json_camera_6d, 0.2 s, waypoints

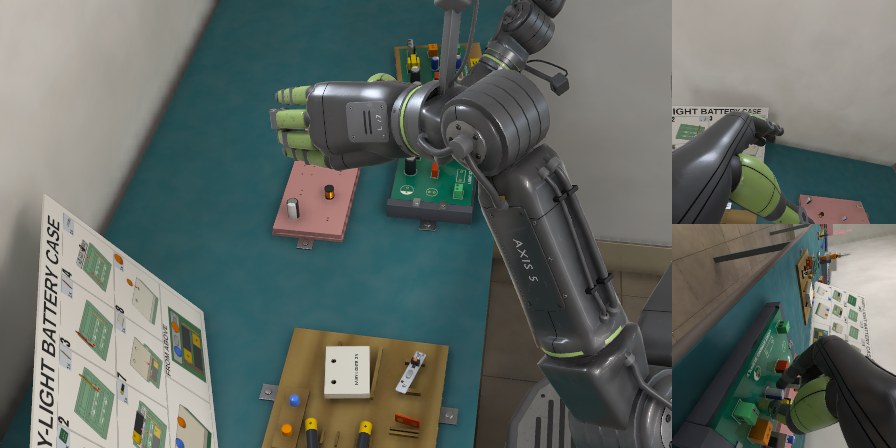R 164 -121 1486, -62 51 60, -16 66 -73, 6, tips 15 31 125, 16 60 126, 6 44 64, -10 41 57, -22 41 52. L 9 -121 909, -3 -20 98, 99 -10 1, 96, tips 15 12 123, 21 -106 124, 4 -106 125, -13 -107 122, -28 -104 102. Base. Camera 1022, -5 -70 -71
{"right": {"position": [0.164, -0.121, 1.486], "rotation": [0.768, 0.548, 0.332, -0.158, 0.664, -0.731], "gripper": 0.006, "thumb": [0.015, 0.031, 0.125], "index": [0.016, 0.060, 0.126], "middle": [0.006, 0.044, 0.064], "ring": [-0.010, 0.041, 0.057], "little": [-0.022, 0.041, 0.052]}, "left": {"position": [0.009, -0.121, 0.909], "rotation": [-0.096, -0.974, -0.207, 0.995, -0.101, 0.014], "gripper": 0.096, "thumb": [0.015, 0.012, 0.123], "index": [0.021, -0.106, 0.124], "middle": [0.004, -0.106, 0.125], "ring": [-0.013, -0.107, 0.122], "little": [-0.028, -0.104, 0.102]}, "base": [0.000, 0.000, 0.000]}

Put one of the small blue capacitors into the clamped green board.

{"right": {"position": [0.163, -0.128, 1.480], "rotation": [0.767, 0.550, 0.330, -0.162, 0.664, -0.730], "gripper": 0.023, "thumb": [0.015, 0.021, 0.125], "index": [0.015, 0.072, 0.125], "middle": [0.006, 0.044, 0.069], "ring": [-0.010, 0.041, 0.061], "little": [-0.021, 0.040, 0.056]}, "left": {"position": [0.008, -0.121, 0.909], "rotation": [-0.096, -0.974, -0.206, 0.995, -0.101, 0.014], "gripper": 0.096, "thumb": [0.015, 0.012, 0.123], "index": [0.021, -0.106, 0.124], "middle": [0.004, -0.106, 0.125], "ring": [-0.013, -0.107, 0.122], "little": [-0.028, -0.104, 0.102]}, "base": [0.000, 0.000, 0.000]}
